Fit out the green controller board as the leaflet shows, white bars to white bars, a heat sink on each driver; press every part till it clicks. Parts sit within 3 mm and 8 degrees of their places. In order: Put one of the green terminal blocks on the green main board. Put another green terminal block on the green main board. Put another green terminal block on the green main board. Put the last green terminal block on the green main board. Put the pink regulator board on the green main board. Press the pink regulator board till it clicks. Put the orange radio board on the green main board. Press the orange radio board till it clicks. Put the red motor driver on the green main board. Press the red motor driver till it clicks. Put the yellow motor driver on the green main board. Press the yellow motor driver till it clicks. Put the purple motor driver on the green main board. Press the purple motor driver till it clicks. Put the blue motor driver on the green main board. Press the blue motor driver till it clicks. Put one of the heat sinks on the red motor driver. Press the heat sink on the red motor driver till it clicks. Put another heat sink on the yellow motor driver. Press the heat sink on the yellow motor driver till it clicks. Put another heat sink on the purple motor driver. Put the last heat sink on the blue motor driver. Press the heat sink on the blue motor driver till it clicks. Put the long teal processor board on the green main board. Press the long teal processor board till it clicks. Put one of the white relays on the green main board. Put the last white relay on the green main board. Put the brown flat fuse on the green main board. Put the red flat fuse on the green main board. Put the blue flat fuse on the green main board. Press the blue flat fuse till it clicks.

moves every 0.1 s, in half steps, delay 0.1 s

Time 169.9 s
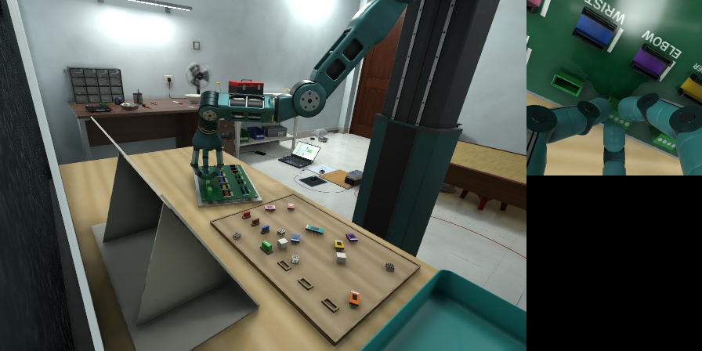C523 R456590456496600497529498404008t500489651i511506651m489506651e528523443

R501508498i474487482m527486480
R501504498i474487482m527486480
R500504500i474487481m527486479
Ri474487481m527486479
Ri474487481m527486479
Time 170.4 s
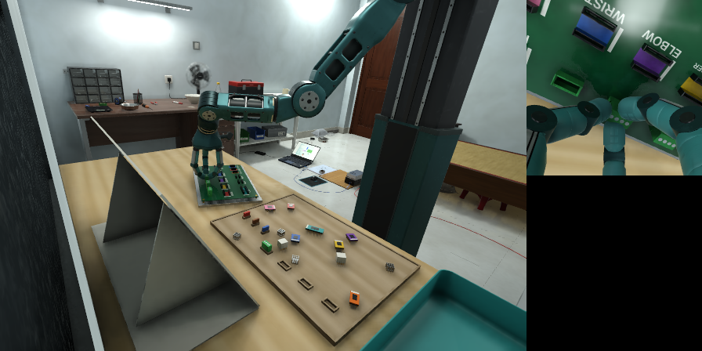C523 R456590456497600497529498404008t500489651i511506651m489506651e528523443

Ri474487481m527486479
Rt500514492i479490487m522489486
Rt500505498i493496497m508496496
Rt500499500i501500500m499500500
Rt500499500
Rt500498500i501501500m499501500
Rt500498500i501501500m499501500
Rt500495500i504502500m496502500
